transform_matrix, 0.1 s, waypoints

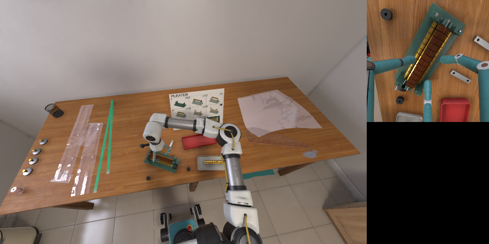R 527 58 911, 1 0 -100, 86 -51 0, 53, tips 0 -33 199, 29 16 199, -29 16 199. Camera 165 -19 1762, 57 -12 -82, -20 -98 0
matrix: 0.506 0.863 0.007 0.527 0.863 -0.506 0.005 0.058 0.007 0.004 -1.000 0.911; gripper: 0.053; thumb: 0.000 -0.033 0.199; index: 0.029 0.016 0.199; middle: -0.029 0.016 0.199

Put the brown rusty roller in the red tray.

matrix: 0.519 0.855 0.006 0.527 0.855 -0.519 0.005 0.059 0.007 0.003 -1.000 0.905; gripper: 0.054
